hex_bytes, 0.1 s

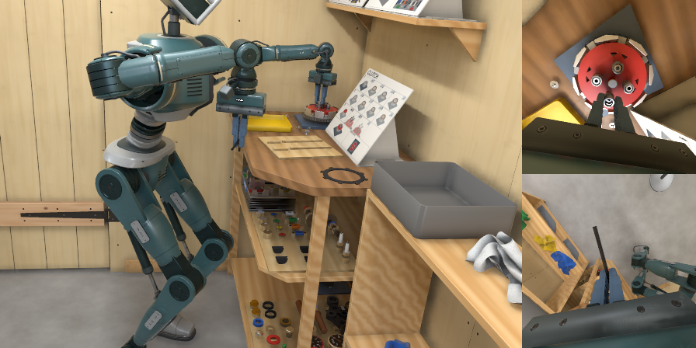R -27 362 1177, 0 100 0, -99 0 17, 4. L 281 444 2113, 0 100 0, 79 0 -61, 18. Base. Camera 1388, 3 35 94, 100 -7 0

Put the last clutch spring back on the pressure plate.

800800800800800800FEE7FC803836800800800FFE800800800
